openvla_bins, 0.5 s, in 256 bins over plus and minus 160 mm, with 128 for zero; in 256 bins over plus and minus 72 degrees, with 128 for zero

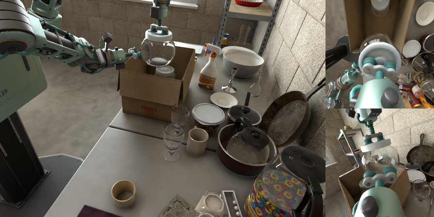R -98 -216 826, 86 -26 44, 51 55 -67, 40. L -15 -296 819, -7 79 60, 90 31 -30, 0. Camera 1411, 6 -79 -61

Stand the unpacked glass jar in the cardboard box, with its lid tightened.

129 127 129 128 129 128 255 129 127 129 128 128 128 0
